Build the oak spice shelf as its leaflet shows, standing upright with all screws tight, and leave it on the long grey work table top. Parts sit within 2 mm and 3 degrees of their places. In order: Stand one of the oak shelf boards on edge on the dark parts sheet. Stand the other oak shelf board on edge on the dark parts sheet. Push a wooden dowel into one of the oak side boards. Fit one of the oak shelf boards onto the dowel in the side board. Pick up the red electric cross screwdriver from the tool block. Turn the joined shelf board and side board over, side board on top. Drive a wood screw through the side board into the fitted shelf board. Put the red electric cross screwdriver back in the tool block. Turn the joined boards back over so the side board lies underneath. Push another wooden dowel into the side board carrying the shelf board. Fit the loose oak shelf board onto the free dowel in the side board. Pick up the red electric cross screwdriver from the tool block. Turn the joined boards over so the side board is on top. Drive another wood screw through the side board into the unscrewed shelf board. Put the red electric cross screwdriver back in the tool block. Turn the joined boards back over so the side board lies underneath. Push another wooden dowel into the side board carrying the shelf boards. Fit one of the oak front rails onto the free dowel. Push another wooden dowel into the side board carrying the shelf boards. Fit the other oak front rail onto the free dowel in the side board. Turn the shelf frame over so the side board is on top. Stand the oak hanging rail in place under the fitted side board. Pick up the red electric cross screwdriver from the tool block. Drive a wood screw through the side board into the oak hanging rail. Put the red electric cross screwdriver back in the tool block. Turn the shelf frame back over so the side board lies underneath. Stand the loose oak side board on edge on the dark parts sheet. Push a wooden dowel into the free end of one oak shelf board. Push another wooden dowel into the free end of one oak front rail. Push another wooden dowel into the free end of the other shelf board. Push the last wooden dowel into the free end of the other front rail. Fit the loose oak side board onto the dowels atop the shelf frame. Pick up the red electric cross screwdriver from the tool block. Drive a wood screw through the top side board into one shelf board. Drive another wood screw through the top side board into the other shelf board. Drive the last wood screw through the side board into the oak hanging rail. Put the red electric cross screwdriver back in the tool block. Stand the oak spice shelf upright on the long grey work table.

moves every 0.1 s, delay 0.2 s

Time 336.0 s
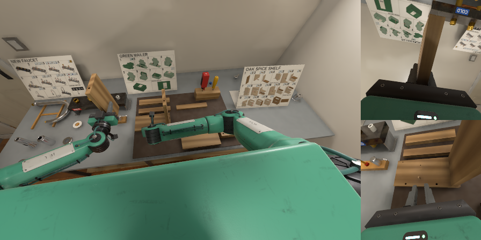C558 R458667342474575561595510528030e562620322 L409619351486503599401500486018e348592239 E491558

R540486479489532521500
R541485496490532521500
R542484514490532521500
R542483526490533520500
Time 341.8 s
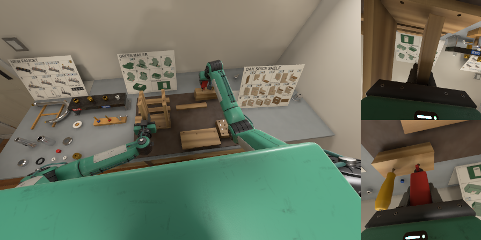C558 R543650428493587550401500486042e573627313 L450649354486521597401500485018e376625258 E491558

R501458498 L496501517511500501500
R501454497500499499500 L496501515510500501500e507502508
R502458492499496499500 L498502510506500501500
R504466483499490499500 L499503504503500501500
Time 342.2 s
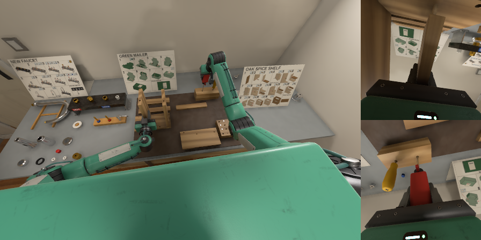C558 R543636427493587550401500486042e573625316 L448650361485507599401501485018e378626259 E491558

R509481465497479498500 L500504500
R513494447496469498500 L501504498
R515502438495463498500 L501504498
R516504436496462499500 L501507498
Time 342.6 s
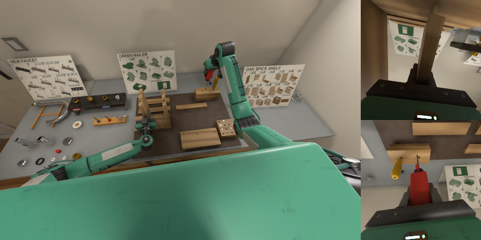C558 R546625417485588544406502465042e579623317 L448652363485503599401501485018e380627260 E491558

R515505437497461500500e545506470 L501509498
R515505438498461501500e561494469 L500510498
R515504437499461503500e566486467
R516504436500461504500e564481463
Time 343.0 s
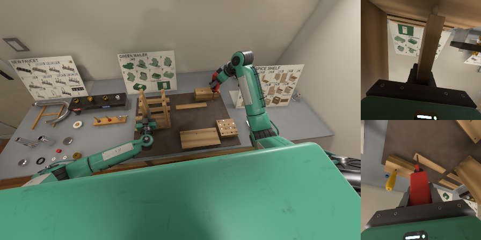C558 R552627392466590527439501420042e596628305 L447653364485503599401500485018e380627261 E491558

R516503436501462505500e552484462 L500509498500500499500
R515503439501466506500
R509508458500478504500
R504512480
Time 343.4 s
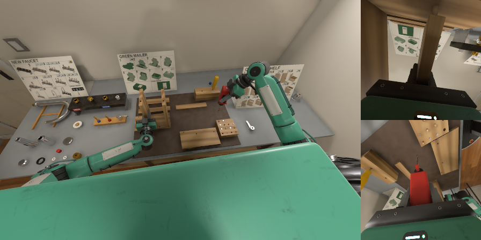C558 R559629365452588505490500401042e622621290 L447653365485503599401500485018e379627262 E491558

R500512494 L500509498
R499508499
R499503499
R500500499
